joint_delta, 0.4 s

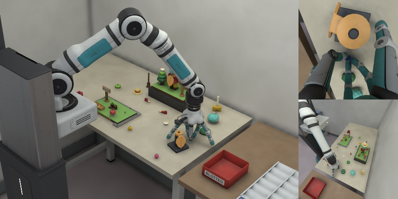R joints 34 49 95 -1 37 -64, 525 -318 25, -1 0 -100, 86 51 -1, 14, tips 0 -14 146, 98 -32 141, 9 12 146, -9 12 146, -96 -31 142. Torso joints 710. Base. Camera -803 -1252 1176, 64 57 -51, 67 -74 2

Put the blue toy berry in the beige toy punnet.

R480403560505536534486t500509496i495502503m496494497r505492495l505502503 B500500500
